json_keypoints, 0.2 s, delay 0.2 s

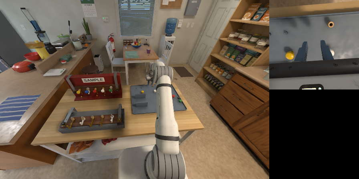R 772 -128 85, 10 0 -100, -1 -100 0, 32. Base. Camera 7 140 731, 73 -9 -68, -12 -99 0
{"arm": {"points": [760.0, -128.1, 204.5, 772.2, -102.3, 85.1, 771.7, -154.2, 85.1]}, "base": [0.0, 0.0, 0.000]}

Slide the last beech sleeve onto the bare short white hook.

{"arm": {"points": [797.7, -180.0, 171.7, 811.9, -154.5, 52.4, 811.5, -206.3, 52.5]}, "base": [0.1, 0.0, 0.000]}
